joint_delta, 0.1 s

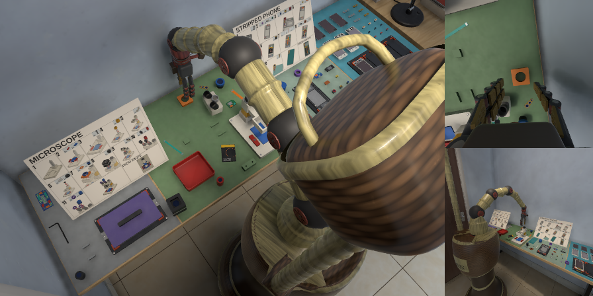R joints 13 47 21 62 0 51 -84, 747 -171 897, -1 0 -100, 94 -34 -1, 70. Torso joints 277. Base. Camera 42 404 2092, 29 -35 -89, -73 -68 3

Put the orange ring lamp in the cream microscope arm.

R498533506482501475458500 B500500500
